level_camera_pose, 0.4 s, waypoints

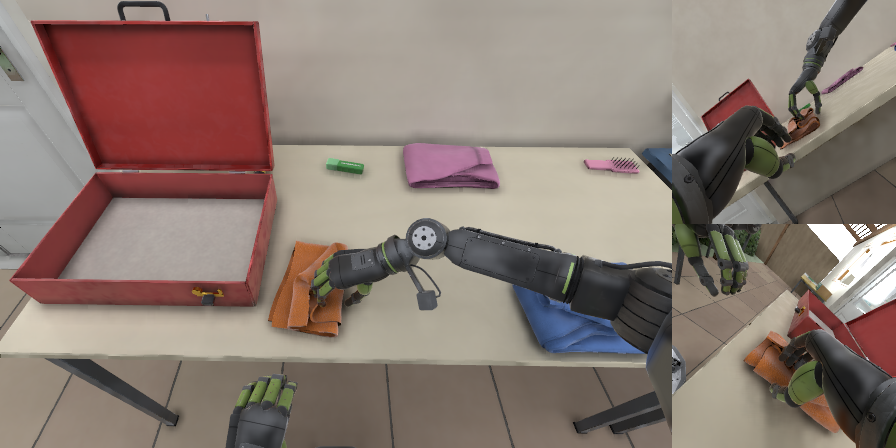R 1 576 316, -28 96 -2, -96 -28 -6, 37, tips 15 21 124, 21 73 125, 4 73 125, -12 73 122, -28 76 109. L -77 570 141, 13 69 71, -11 72 -69, 18, tips 15 -31 124, 21 -63 125, 4 -63 125, -13 -64 122, -28 -66 109. Base. Head 0 48. Camera 613, 0 74 67, 100 0 0
R500644329472596498404472494037t500500500i500500500m500500500r500500500l500500500 L481643285513569571489572431018t500500500i500500500m500500500r500500500l500500500 B500500500 E500500

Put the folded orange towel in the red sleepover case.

R501646329472596498404472494037r500499500
